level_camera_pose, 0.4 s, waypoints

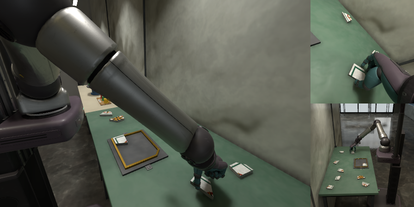R 158 394 348, 1 100 1, 71 -1 70, 32, tips 15 14 124, 15 79 125, 6 43 74, -10 40 66, -22 39 60. Base. Camera 425, 0 35 94, 100 0 0
R539599337501600501571499570032t500500500i500500500m500500500r500500500l500500500 B500500500

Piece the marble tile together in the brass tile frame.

R539602337501600502571498570033
